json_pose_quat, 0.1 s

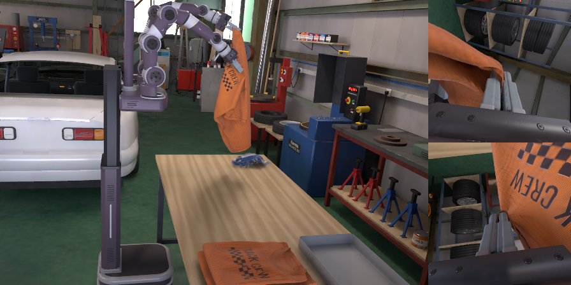R 532 -127 1462, 71 9 -70, -12 99 0, 3. L 536 -16 1667, 83 -36 -42, 38 -16 91, 7. Base. Camera -106 -2235 1654, 23 93 -27, 97 -22 7
{"right": {"position": [0.532, -0.127, 1.462], "rotation": [0.386, -0.056, 0.921, 0.025], "gripper": 0.003}, "left": {"position": [0.536, -0.016, 1.667], "rotation": [0.452, 0.703, 0.463, 0.296], "gripper": 0.007}, "base": [0.000, 0.000, 0.000]}

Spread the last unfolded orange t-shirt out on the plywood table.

{"right": {"position": [0.531, -0.127, 1.462], "rotation": [0.386, -0.056, 0.921, 0.024], "gripper": 0.005}, "left": {"position": [0.535, -0.016, 1.668], "rotation": [0.453, 0.703, 0.463, 0.295], "gripper": 0.005}}
